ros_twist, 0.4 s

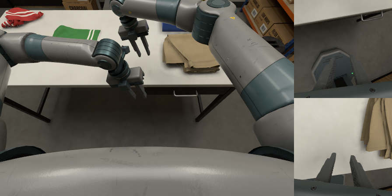R 667 18 911, -2 -31 -95, -8 -95 31, 40. L 410 36 911, -2 -31 -95, -6 -95 31, 39. Base. Head 0 63. Camera 120 1 1461, 45 0 -89, 0 -100 0

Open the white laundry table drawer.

right_twist: {linear: {x: -0.066, y: -0.110, z: 0.003}, angular: {x: 0.18, y: -0.18, z: -0.50}}
right_gripper: {position: 0.037}
left_twist: {linear: {x: 0.000, y: 0.000, z: 0.000}, angular: {x: 0.00, y: 0.00, z: 0.00}}
left_gripper: {position: 0.039}
cmd_vel: {linear: {x: 0.000, y: 0.000}, angular: {z: 0.000}}
head: {pan: 0.00, tilt: 0.00}
